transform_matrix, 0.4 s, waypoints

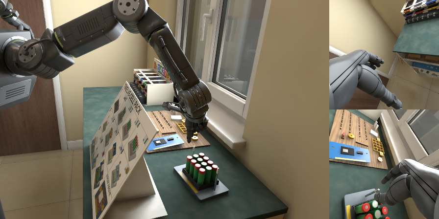R 191 -663 137, 2 2 -100, 100 -6 2, 14, tips 12 21 105, 12 58 106, 6 37 63, -8 34 56, -18 33 50. L 446 228 348, 0 0 -100, -100 0 0, 81, tips 13 10 103, 18 -89 104, 3 -90 105, -11 -90 102, -24 -88 86. Base. Camera -478 -746 500, 90 24 -38, 28 -96 6
right matrix: 0.056 0.998 0.020 0.191 0.998 -0.057 0.024 -0.663 0.025 0.018 -1.000 0.137; gripper: 0.014; thumb: 0.012 0.021 0.105; index: 0.012 0.058 0.106; middle: 0.006 0.037 0.063; ring: -0.008 0.034 0.056; little: -0.018 0.033 0.050
left matrix: 0.001 -1.000 -0.002 0.446 -1.000 -0.001 0.001 0.228 -0.001 0.002 -1.000 0.348; gripper: 0.081; thumb: 0.013 0.010 0.103; index: 0.018 -0.089 0.104; middle: 0.003 -0.090 0.105; ring: -0.011 -0.090 0.102; little: -0.024 -0.088 0.086
base: 0.000 0.000 0.000

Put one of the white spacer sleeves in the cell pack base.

right matrix: 0.056 0.998 0.020 0.190 0.998 -0.057 0.024 -0.663 0.025 0.018 -1.000 0.137; gripper: 0.081; thumb: 0.012 -0.010 0.103; index: 0.018 0.088 0.105; middle: 0.005 0.085 0.105
left matrix: 0.001 -1.000 -0.002 0.446 -1.000 -0.001 -0.001 0.227 0.001 0.002 -1.000 0.348
